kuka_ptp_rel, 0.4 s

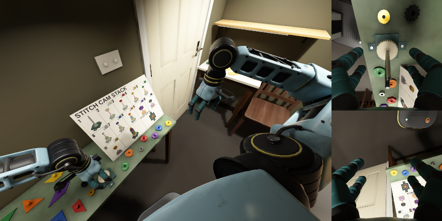R joints 57 97 -37 135 107 -101 -52, 311 -339 273, 0 -1 -100, -4 100 -1, 78, tips 19 -46 130, 19 48 131, -19 48 131, -19 -48 131. L joints 106 40 -126 122 -93 61 96, 371 136 79, 0 -1 -100, 96 29 0, 77, tips 19 46 130, 19 -48 131, -19 -48 131, -19 48 131. Torso joints 731. Base. Camera 120 -42 611, 58 -35 -74, -52 -85 0

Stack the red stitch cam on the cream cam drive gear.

R: PTP_REL {A1 -1.77, A2 -20.13, A3 -4.07, A4 -2.63, A5 -12.94, A6 -5.16, A7 6.32}
R: GRIP(40.9)
R: SET_thumb({thumb_x 0.0, thumb_y 12.0, thumb_z -11.5})
R: SET_index({index_x 0.0, index_y -14.2, index_z -12.4})
R: SET_middle({middle_x 0.0, middle_y -14.2, middle_z -12.4})
R: SET_ring({ring_x 0.0, ring_y 14.2, ring_z -12.4})
L: PTP_REL {A1 4.65, A2 3.72, A3 3.11, A4 1.92, A5 5.61, A6 4.92, A7 -11.46}
L: GRIP(38.6)
L: SET_thumb({thumb_x 0.0, thumb_y -14.5, thumb_z -15.4})
L: SET_index({index_x 0.0, index_y 16.3, index_z -17.9})
L: SET_middle({middle_x 0.0, middle_y 16.3, middle_z -17.9})
L: SET_ring({ring_x 0.0, ring_y -16.6, ring_z -17.6})
